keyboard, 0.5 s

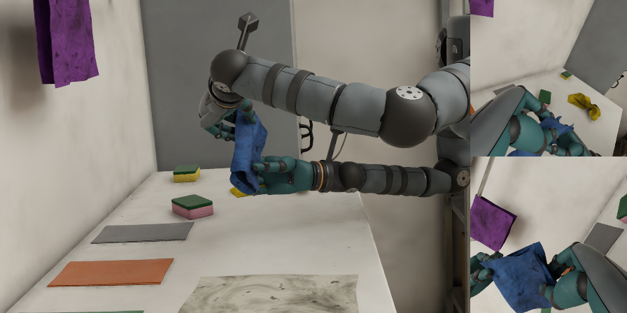R 12 249 1145, -58 -21 -79, -81 0 59, 2, tips 16 38 123, 21 56 125, 4 55 125, -12 52 122, -27 53 109. L 5 153 1119, 48 57 66, 81 0 -59, 0, tips 15 -35 124, 21 -50 126, 8 -51 125, -13 -48 122, -27 -48 109. Camera 401, -2 19 98, 100 8 0

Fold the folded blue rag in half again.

R> d2 r6 w3 i6 l1 x2 middle 0 -1 0 little 0 -1 0 L> a1 f2 s6 i7 l1 x1
